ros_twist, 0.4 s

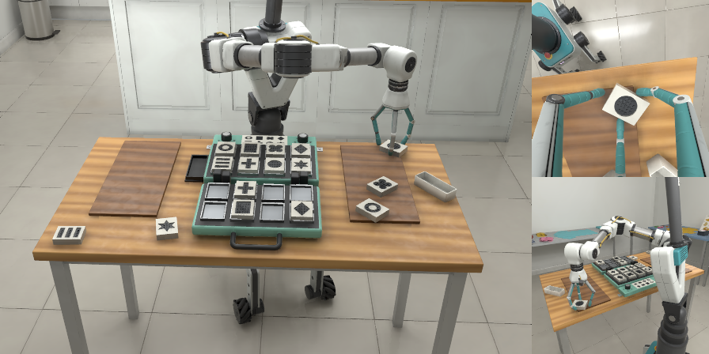R 422 266 24, 0 0 -100, 87 49 0, 70, tips 0 -41 200, 36 21 200, -36 21 199. Base. Camera 1865 -729 976, -79 31 -53, 36 93 0

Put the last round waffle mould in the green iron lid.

twist: {linear: {x: 0.000, y: 0.000, z: 0.000}, angular: {x: 0.00, y: 0.00, z: 0.00}}
gripper: {position: 0.041}
thumb: {thumb_x: 0.000, thumb_y: 0.032, thumb_z: -0.009}
index: {index_x: -0.042, index_y: -0.025, index_z: -0.011}
middle: {middle_x: 0.044, middle_y: -0.025, middle_z: -0.011}
cmd_vel: {linear: {x: 0.000, y: 0.000}, angular: {z: 0.000}}
